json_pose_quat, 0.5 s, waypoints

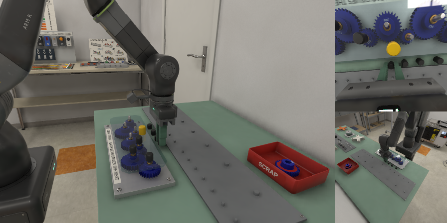R 495 -13 11, 0 0 -100, 1 100 0, 17. Base. Camera 310 -550 323, 33 87 -35, 94 -34 3
{"arm": {"position": [0.495, -0.013, 0.011], "rotation": [0.001, -0.006, -1.000, -0.001], "gripper": 0.017}, "base": [0.000, 0.000, 0.000]}

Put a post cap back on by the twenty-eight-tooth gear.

{"arm": {"position": [0.464, -0.012, 0.086], "rotation": [-0.003, -0.005, -1.000, 0.002], "gripper": 0.000}}
